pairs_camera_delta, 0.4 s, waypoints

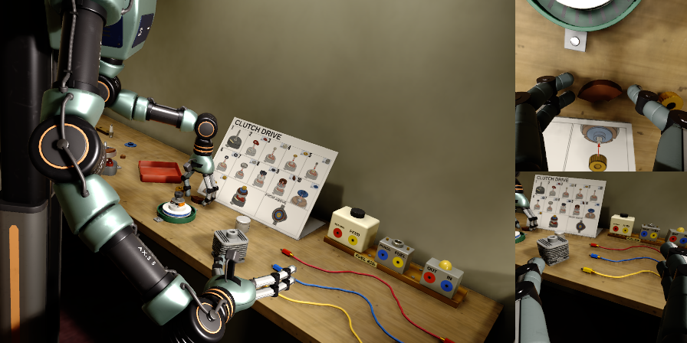R -7 188 862, 37 -18 91, 93 14 -35, 126, tips 0 -75 146, 12 74 147, -12 74 147. L -193 80 1417, -16 93 34, -83 -31 46, 60, tips 0 39 145, 12 -38 146, -12 -38 147. Base. Camera 599, 17 -93 -33

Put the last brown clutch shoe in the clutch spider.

R: position x=+0 y=+0 z=+0 rotation rx=-0.1 ry=+0.0 rz=-0.1 | L: position x=+0 y=+0 z=+0 grip=-11 thumb thumb_x=+0 thumb_y=-7 thumb_z=+0 index index_x=+0 index_y=+6 index_z=+0 middle middle_x=+0 middle_y=+5 middle_z=+0
